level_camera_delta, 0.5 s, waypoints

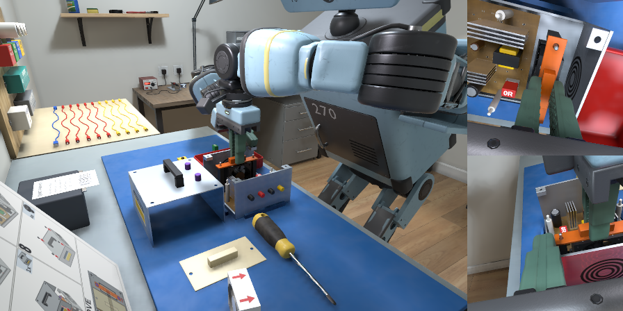R 42 258 678, 45 35 -82, -88 -1 -48, 0. L 6 275 619, 0 100 0, -49 0 87, 11. Base. Camera 365, 0 40 92, 100 1 0

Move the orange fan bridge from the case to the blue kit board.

R500508501503500500500 L500486499500500500489 B500500500
